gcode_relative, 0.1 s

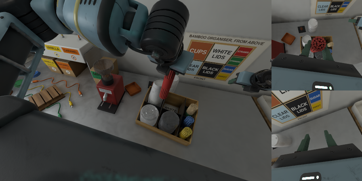R 611 -358 240, 65 -9 -75, -13 -99 1, 50. L 452 -15 367, 61 -23 -76, -36 -93 0, 36. Base. Head 17 49. Camera 122 23 593, 63 19 -75, 29 -96 0

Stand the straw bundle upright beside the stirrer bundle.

T2 G91 G1 X8.3 Y-20.8 Z-8.9 A0.2 B0.2 C-1.9 S33.9
